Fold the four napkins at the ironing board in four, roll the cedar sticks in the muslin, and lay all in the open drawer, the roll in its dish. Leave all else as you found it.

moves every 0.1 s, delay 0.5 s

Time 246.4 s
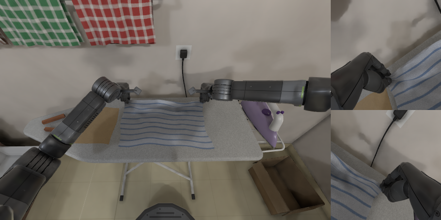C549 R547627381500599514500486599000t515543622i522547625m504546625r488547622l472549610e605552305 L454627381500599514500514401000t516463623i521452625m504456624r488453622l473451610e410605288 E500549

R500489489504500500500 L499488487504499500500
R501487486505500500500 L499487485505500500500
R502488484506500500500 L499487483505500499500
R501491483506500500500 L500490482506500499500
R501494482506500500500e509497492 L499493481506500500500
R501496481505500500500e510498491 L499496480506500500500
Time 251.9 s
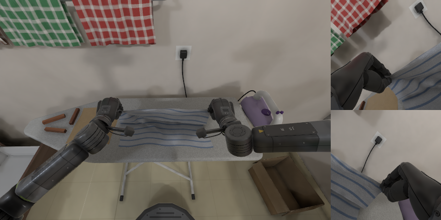C549 R550616356499582557500443582000t515543622i522547625m504546625r488547622l472549610e621561290 L452616357500582557500557418000t516463623i521451625m504456624r488453622l473451610e395612258 E500549

R500511515e493499508 L500510516
R500510512e494498507 L500511511
R500508509e495501505 L499509507
R499506504 L499505503501500500500
L500502501
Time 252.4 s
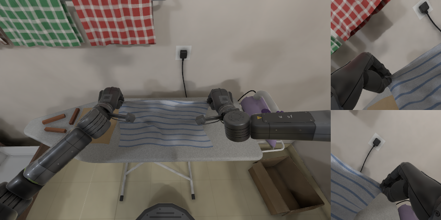C549 R550613365500582557500443582000t515543622i522547625m504546625r488547622l472549610e619559292 L452613367500582557500557418000t516463623i521451625m504456624r488453622l473451610e397611267 E500549

hold
L500501499
hold
hold
hold
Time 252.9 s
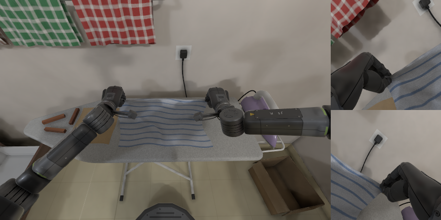C549 R550617371499582557500443582000t515543622i522547625m504546625r488547622l472549610e617560295 L452617373500582557500557418000t516463623i521451625m504456624r488453622l473451610e400612268 E500549

R500500498 L500500498
hold
hold
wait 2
R500503498 L499504498
R500507496 L499507496501500500500
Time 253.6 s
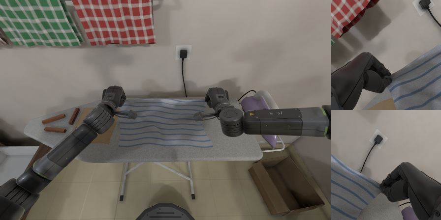C549 R550617371499582557500443582000t515543622i522547625m504546625r488547622l472549610e617560295 L452617373500582557500557418000t516463623i521451625m504456624r488453622l473451610e400612269 E500549

R501511494501500500500 L499512494
R501514492502500500500 L500514492502500500500
R501517490502500499500 L500517491502500500500
R501518489502500499500 L500517490503500500500
R500517488503500500500 L499517489
R500516488e500508498 L499516488502500500500
R500515487502500500500e500507498 L499515487502500500500
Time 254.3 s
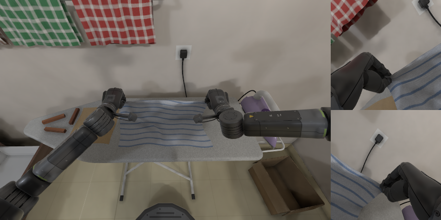C549 R550619370499582558500442582000t515543622i522547625m504546625r488547622l472549610e617561294 L452619372500581558500558419000t516463623i521451625m504456624r488453622l473451610e400613266 E500549

R501513486e501506497 L499514486
R500514484501500500500e501507496 L500513485502500500500e498502486
R501512484501500500500e502506496 L500512484
R500512483501500500500e501507496 L500512483
R501511483502500500500e502507495 L499512484501500500500
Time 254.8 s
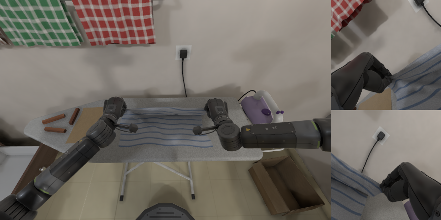C549 R550627365500579561499439579000t515543622i522547625m504546625r488547622l472549610e616567293 L452627367500579561500561421000t516463623i521451625m504456624r488453622l473451610e401617259 E500549

R500511481e502507495 L499511483
R501511481501500500500e502507495 L500511483501499500500
R501510482 L500510483501499500500
R501509483 L500509483501500500500
R500509482 L499509482
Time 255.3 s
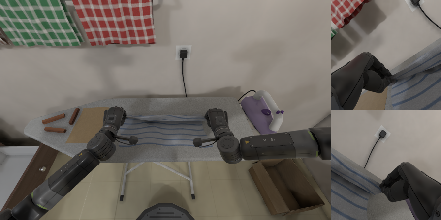C549 R550633358500578563499437578000t515543622i522547625m504546625r488547622l472549610e617571292 L452633360500578563500563422000t516462623i522451625m504456624r488453622l473451610e400618251 E500549

R500508482 L499508483
R500508482 L499508483
R501507482e501503496 L499507483
R501507483e501502497 L499507483
R500505485 L499506485
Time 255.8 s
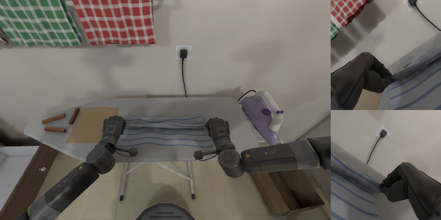C548 R551637349499577564499436577000t515543622i522547625m504546625r488547622l472549610e617576290 L452638351500577564501564423000t516462623i522451625m504456624r488453622l473451610e401620242 E500549

R500505488 L499505488
R500504491 L499503492
R501502495 L499502496
hold
hold
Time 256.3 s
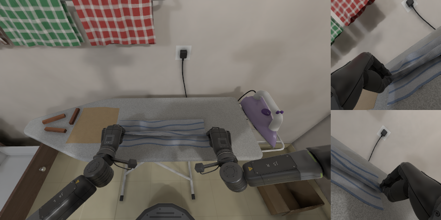C548 R551641340499577564499436577000t515543622i522547625m504546625r488547622l472549610e618579287 L452641343500577564500564423000t516462623i522451625m504456624r488453622l473451610e400620233 E500549

R500502501
hold
Rt505526486i497482491m501492495r500502500l500501500 L500502500t504469484i497520490m501505497r500498500l499498500
Rt502510495i499497497m500504498r499511501l499507500 Lt501485494i499501499m500493500r500492500l499494500
R500501500t501489502i500516502m500515501r500515500l499518500 L500501499499500500500t500505500i500487500m500482501r500483500l499482500
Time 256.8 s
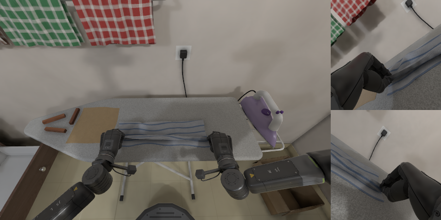C548 R551642336499577564499436577000t515543622i522547625m504546625r488547622l472549610e618580286 L452642339500577564500564423000t516462623i522451625m504456624r488453622l473451610e400619230 E500549

R500501499499500500500t500481503i500520501m500518500r500517500l500520500 L500501499498500500500t499513501i500481500m500478502r499479502l500480500
R500501498498500500500t500477504i499516500m500515500r501510499l501514500 L500501499498500500500t499518502i499481499m501484500r500489500
R499501499498500500500t500487502i499511499m500512500r500509500l501507499 L500501498498500500500t499513502i500488500m501489501r500493499l501492499
R499501499498500500500t500496500i499504499m500506500r500505500 L500501498498500500500t500504501i500497500
R499501498498500500500t500499500 L500501498497500500500t500502501m500498501
R500501498498500500500 L500501498
R500501499498500500500i500499500 L500501498498500500500
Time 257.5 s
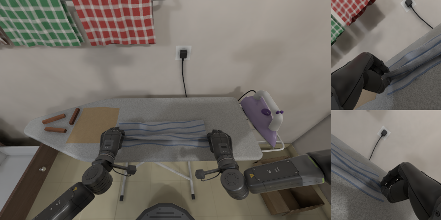C548 R551642335500577564499436577007t515536623i522559626m504558625r487560622l471564610e618580286 L452642339499577563500563423008t516464623i521441625m503441624r487438622l472436610e400619230 E500549

R499501499 L501502498498500500500t500502500
R499501499499500499500 Lt500503500
hold
R500501500499500500500 L500501500
hold
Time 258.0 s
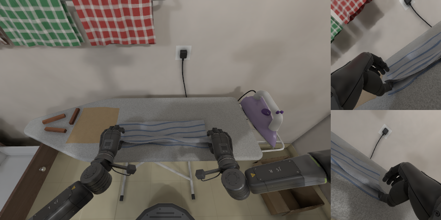C548 R551642334500579561499439579029t515525624i521569625m504569625r488569622l472571609e619580286 L452642338499580560501560420029t515474624i521431625m504431625r487431621l472429609e398618231 E500549

hold
hold
hold
Lt500502501
R500502501
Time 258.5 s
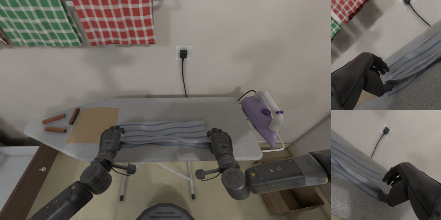C548 R551642334500581559499441581029t515525624i521568625m504569625r488569622l472571609e619579286 L452642337499581559501559419029t515475624i521431625m504431625r487431621l472429609e398618231 E500549

R500502502 L500502501
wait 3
R500500499 L499501499
R500498496 L499499497499501500500
R500497492499501500500 L499497493498501500500e491493501
R500497488497501500500 L499497489497500500500e490492499
R501498484496500500500 L499498484496500500500t500499499
R501498483495500500500e509500487 L498499483495500500500
R502499484494500500500 L497499485494500500500
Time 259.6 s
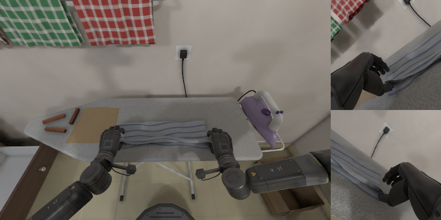C548 R551641334500581559499441581029t515525624i521568625m504569625r488569622l472571609e619579286 L452641336499581559501559419030t515475625i521431625m504431625r487431621l472429609e398618231 E500549

R502499488494500500500 L497498489494500500500
R504497494494500500500 L496497494494500500500
R505495498494500500500 L495495497494500500500
R508492500494500500500 L494492500494500500500
R509490499494500500500 L493490500494500500500
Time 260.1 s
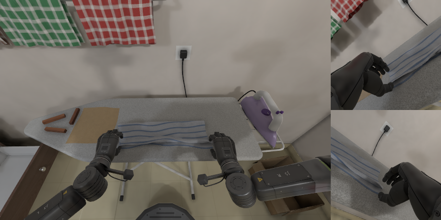C548 R551640326500584554500446584029t515525624i521568625m504569625r488569622l472571609e622579283 L452640330500585553500553415030t515476624i521431625m504431625r487431621l472429609e394614229 E500549

R511488499494500501500 L492488500494500500500
R511486499494500500500 L491487499494500500500
R512486500495500500500 L490486500495500500500
R512486501495500500500 L490487501495500500500
R510489501496500500500 L492489502496500500500
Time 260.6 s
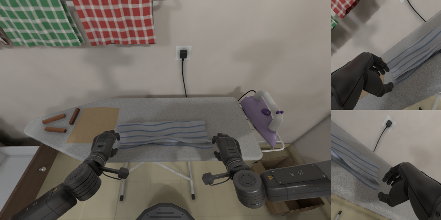C548 R554637323500589545500455589029t515525624i521568625m504569625r488569622l472571609e626575279 L450637327500590544500544410030t515476624i521431625m504431625r487431621l472429609e389611231 E500549

R507492501497500500500 L494492501497500500500
R503497500
R501499501
hold
hold
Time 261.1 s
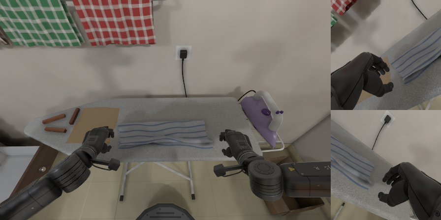C548 R560630323500593536500464593029t515525624i521568625m504569625r488569622l472571609e632566271 L445630326500593536500536407030t515476624i521431625m504431625r487431621l472429609e383605236 E500549

hold
hold
R501502501
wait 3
R494501502498500500500 L502501501498500500500
R487501503496500500500e493498519 L505501503496500500500
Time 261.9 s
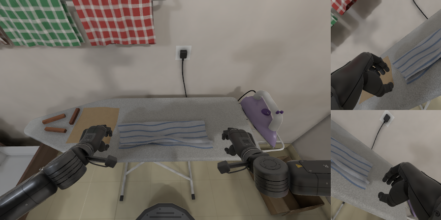C548 R561628323500594534500466594029t515525624i521568625m504569625r488569622l472571609e634563268 L444628326500594534500534406030t515476624i521431625m504431625r487431621l472429609e382602238 E500549

R480502505493500500500 L509502505493499500500
R475503507491500500500 L511503506491500500500
R471504508489500500500 L514504507489500500500
R469505508488500500500 L515505508488500501500
R470506509488500500500 L515506508488500501500
R472507510488500500500e474494534 L515507508488500500500
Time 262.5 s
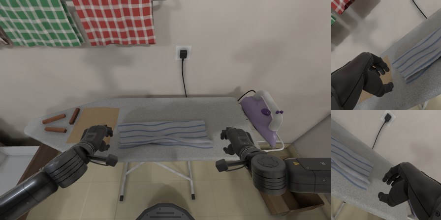C548 R559628323500595532500468595029t515525624i521568625m504569625r488569622l472571609e632564271 L445628326500595532500532405030t515476624i521431625m504431625r487431621l472429609e382603240 E500549

R473508510488500500500 L515508508488500500500
R474509511488500500500 L514509509488500500500
R476511511488500500500 L514511509488500500500
R477512511488500500500 L513512510488500500500
R481514510488500501500 L512514509488500500500
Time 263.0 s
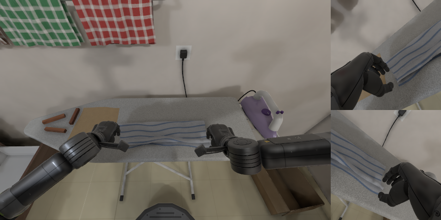C548 R545630326500599514500486599029t515525624i521568625m504569625r488569622l472571609e622565289 L452630329499599514501514401030t515476624i521431625m504431625r487431621l472429609e391610253 E500549

R484516510489499501500 L510516508489500500500
R489516508492500500500 L508516507492500500500
R492512505495500500500 L505513505495500500500
R495507502497500500500 L503507502
L501503500499500500500
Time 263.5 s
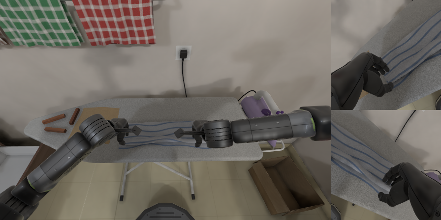C549 R532635330500600493500507600029t515525624i521568625m504569625r488569622l472571609e609564302 L459635332500600492501492400030t515476624i521431625m504431625r487431621l472429609e401614266 E500549

R500501499
L500501499
hold
hold
hold
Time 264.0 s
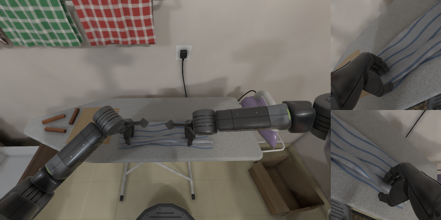C549 R527641333500598479500521598029t515525624i521568625m504569625r488569622l472571609e602566306 L462641335500598479500479402030t515476624i521431625m504431625r487431621l472429609e407616271 E500549

R501501498 L500500498
hold
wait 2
R500502498 L500502499
R500504497 L501504497
R500505495 L501505495501500499500
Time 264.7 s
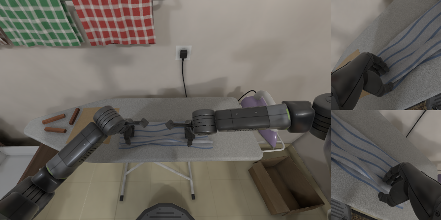C549 R527641333500598479500521598029t515525624i521568625m504569625r488569622l472571609e602566306 L462641335500598479500479402030t515476624i521431625m504431625r487431621l472429609e407616271 E500549

R500504493e500498500 L501505493e495499496
R500503492e501498500 L500503492
R500502492e501498500 L500502491
R500501491 L499501491
R500501491 L500501490
R500501490 L500501489
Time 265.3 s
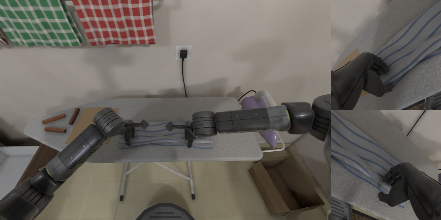C549 R527642332500598479500521598029t515525624i521568625m504569625r488569622l472571609e602567305 L463642334500598479500479402030t515476624i521431625m504431625r487431621l472429609e407616270 E500549

R500501490 L500501488
R500501489 L500501488
R500501489 L500501488
R500502488 L500501487
R500502488 L500501486
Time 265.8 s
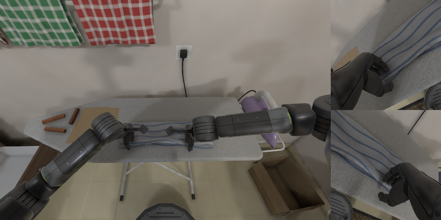C549 R527642328500598479500521598029t515525624i521568625m504569625r488569622l472571609e603567305 L463642330500598480500480402030t515476624i521431625m504431625r487431621l472429609e405616268 E500549

R500502488 L500501487
R500501490 L500502488
R500501492 L501501490
R500501494 L501501492
hold
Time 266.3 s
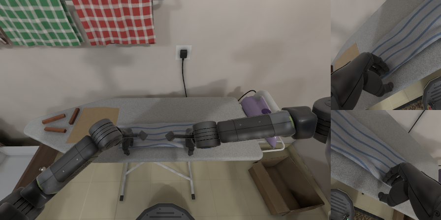C549 R527642323500598479500521598029t515525624i521568625m504569625r488569622l472571609e603568305 L463642324500598480500480402030t515476624i521431625m504431625r487431621l472429609e403617264 E500549

hold
R500501499
hold
hold
hold
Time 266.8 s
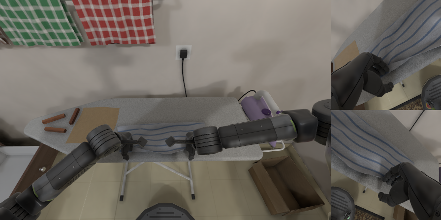C549 R527642319500598479500521598029t515525624i521568625m504569625r488569622l472571609e604569304 L463642319500598480500480402030t515476624i521431625m504431625r487431621l472429609e402617261 E500549

hold
R500499498 L499500495
R501496497 L499500491
R502492495502500500500 L497498488501499500500
R504490494504500500500e504491499 L495495488503499501500
R509487493507500500500 L491489490506500501500
R515485494508500500500 L488485492508500500500
R519486495509500500500 L485484495509500500500
R520488497509500500500 L484486497508500500500
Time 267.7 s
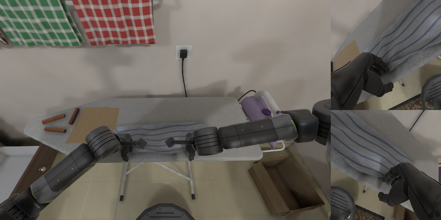C549 R527642318500598479500521598029t515525624i521568625m504569625r488569622l472571609e604569304 L463642317500598480500480402030t515476624i521431625m504431625r487431621l472429609e401617260 E500549

R520490498508500500500 L484488499508500500500
R520491500507500500500 L485489501507500500500
R520492502506500500500 L485491503507500500500
R521494503506500500500e519490480 L484493507506500500500
R522495504506500500500 L484495508506500500500
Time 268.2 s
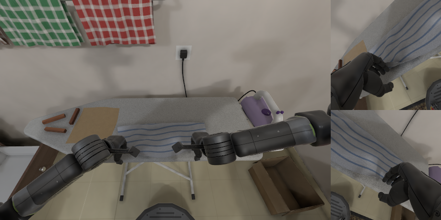C548 R532635316500600490499510600029t515525624i521568625m504569625r488569622l472571609e610566301 L458636313500599490501490401030t515476624i521431625m504431625r487431621l472429609e395614254 E500549

R521495505506500500500 L490497506
R513497503504500500500
hold
hold
hold
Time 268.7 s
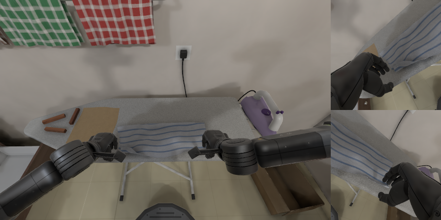C548 R542630317500600503499497600029t515525624i521568625m504569625r488569622l472571609e620563291 L450631315500600503501503400030t515476624i521431625m504431625r487431621l472429609e386607248 E500549

hold
hold
hold
R500502501
hold
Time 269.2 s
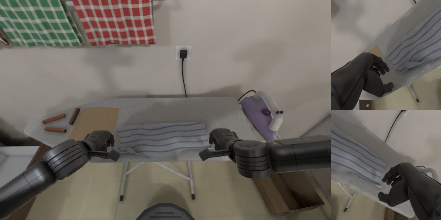C548 R548628319500600509499491600029t515525624i521568625m504569625r488569622l472571609e625562285 L447630317500600506501506400030t515476624i521431625m504431625r487431621l472429609e384605246 E500549

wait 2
L505501504501500500500
L510501508502500500500
L517502512504500500500
L522503515505500500500
L525503516506500500500
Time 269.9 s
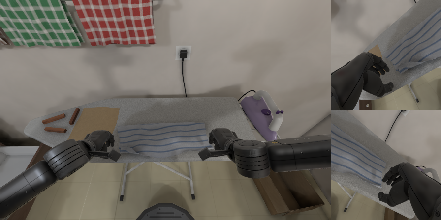C548 R548628319500600509499491600029t515525624i521568625m504569625r488569622l472571609e625562285 L447630317500600506501506400030t515476624i521431625m504431625r487431621l472429609e384605246 E500549

L526503517507501500500
L525504515507501500500e521513515
L524504514507500500500
L521506511507500500500
L519507509507500499500
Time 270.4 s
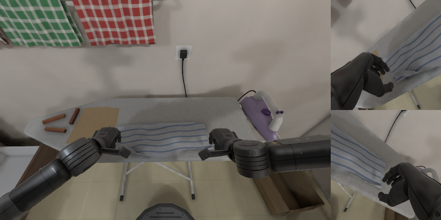C548 R548628319500600509499491600029t515525624i521568625m504569625r488569622l472571609e625562285 L455630322500599511501511401030t515476624i521431625m504431625r487431621l472429609e390611251 E500549

L516509506505500499500
L514511505504500500500
L512517503
L509521502
L506521501
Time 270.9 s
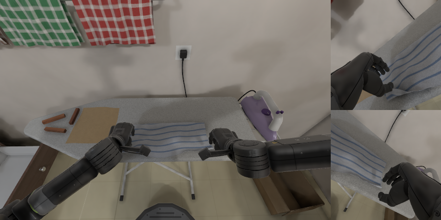C548 R548628319500600509499491600029t515525624i521568625m504569625r488569622l472571609e624562285 L466632330499597523500523403030t515476624i521431625m504431625r487431621l472429609e401618257 E500549

L503516501
L501510500
L500504500
hold
hold
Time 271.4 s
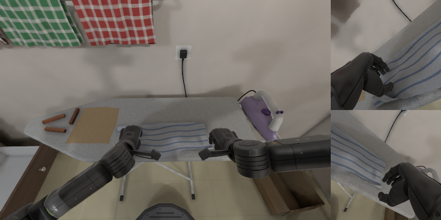C548 R548628319500600509499491600029t515525624i521568625m504569625r488569622l472571609e624562285 L473639332499596527500527404030t515476624i521431625m504431625r487431621l472429609e407622256 E500549

hold
hold
L499501501
hold
hold
L499501500
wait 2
L498502500
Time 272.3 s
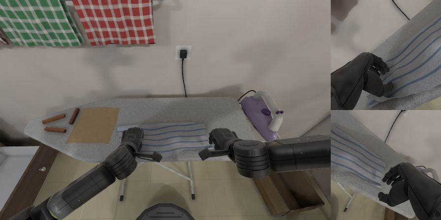C548 R548628319500600509500491600029t515525624i521568625m504569625r488569622l472571609e624562285 L474642332500596527500527404030t515476624i521431625m504431625r487431621l472429609e408623254 E500549

L495502500
L492503499
L491503499
L489503499
L488503499500500499500e486492497
L487502499
L487502499
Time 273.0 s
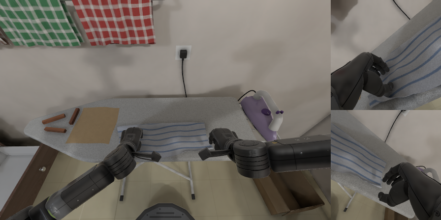C548 R548628319500600509499491600029t515525624i521568625m504569625r488569622l472571609e624562285 L472642332500596527500527404030t515476624i521431625m504431625r487431621l472429609e407622254 E500549

L487501499
L487501499
L488501500
L489502500
L491502499
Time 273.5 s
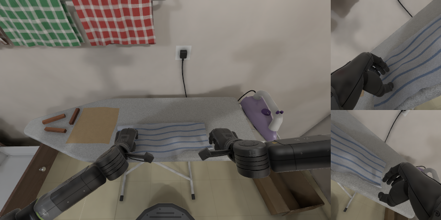C548 R548628319500600509499491600029t515525624i521568625m504569625r488569622l472571609e624562285 L467643332500596528500528404030t515476624i521431625m504431625r487431621l472429609e402619252 E500549

L494501499
L497501500
hold
hold
hold
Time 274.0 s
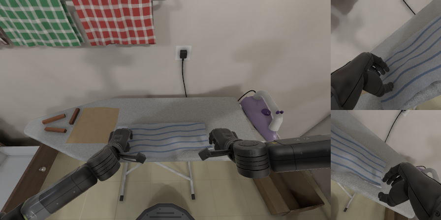C548 R548629319500600509499491600029t515525624i521568625m504569625r488569622l472571609e625562285 L461643331500596527500527404030t515476624i521431625m504431625r487431621l472429609e397616249 E500549

R497502502 L500499500
R493503505 L500497501499500500500
R488504509499500500500 L500494502497500500500
R485505511 L500493503496500500500
R483507513498500500500 L500493503496500500500
R483508515 L501493504496500500500
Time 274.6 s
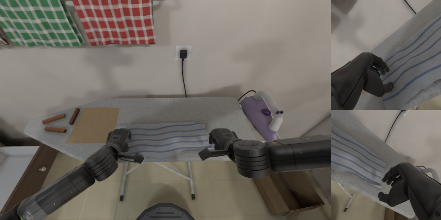C548 R548628319500600509499491600029t515525624i521568625m504569625r488569622l472571609e625562285 L460643331500596527500527404030t515476624i521431625m504431625r487431621l472429609e395615249 E500549

R483508516499500500500e482500519 L502494504495500500500
R483508517499500500500e481499519 L502496505495500501500
R482507519498500500500 L501499506494500501500
R482507521498500500500 L501500508493500500500
R482507522498500500500 L502500511492500500500
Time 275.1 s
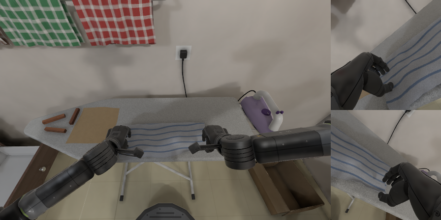C548 R541631324500600507500493600029t515525624i521568625m504569625r488569622l472571609e619564292 L460639332500597522500522403030t515476624i521431625m504431625r487431621l472429609e396615252 E500549

R484508521498500500500 L503501511492500500500
R487510518498500500500 L502501510492500500500
R491511513498500500500 L502502507492500500500
R495514506 L501507503
R499516501e496503502 L501512500e500499501
